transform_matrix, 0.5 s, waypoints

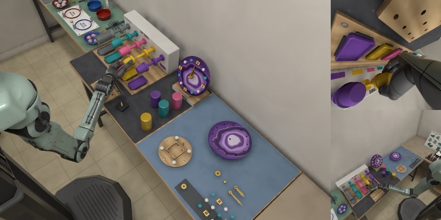R 657 359 115, 97 16 18, -1 76 -64, 38, tips 19 27 148, 32 84 150, 9 85 150, -13 51 68. Base. Camera 131 -614 1210, 36 44 -82, 78 -63 1
matrix: 0.240 -0.008 0.971 0.657 -0.624 0.764 0.161 0.359 -0.743 -0.645 0.179 0.115; gripper: 0.038; thumb: 0.019 0.027 0.148; index: 0.032 0.084 0.150; middle: 0.009 0.085 0.150; ring: -0.013 0.051 0.068
base: 0.000 0.000 0.000

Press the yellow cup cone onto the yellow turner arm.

matrix: 0.235 -0.012 0.972 0.693 -0.624 0.764 0.161 0.359 -0.745 -0.645 0.173 0.116; gripper: 0.023; thumb: 0.025 0.069 0.133; index: 0.028 0.060 0.143; middle: 0.007 0.064 0.142
